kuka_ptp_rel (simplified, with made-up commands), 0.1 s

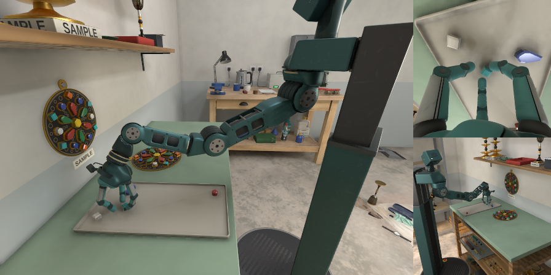R joints -58 60 50 21 -73 150, 382 564 31, 0 3 -100, -2 -100 -3, 33, tips 0 -25 152, 22 13 153, -22 12 153. Torso joints 511. Base. Camera -153 714 478, 63 -66 -40, -72 -69 0

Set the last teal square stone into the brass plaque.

PTP_REL {A1 -0.04, A2 -0.06, A3 -0.37, A4 0.02, A5 0.41, A6 -0.13}
GRIP(26.9)
SET_thumb({thumb_x 0.0, thumb_y 2.0, thumb_z 0.5})
SET_index({index_x -2.5, index_y -1.4, index_z 0.0})
SET_middle({middle_x 2.6, middle_y -1.5, middle_z 0.0})
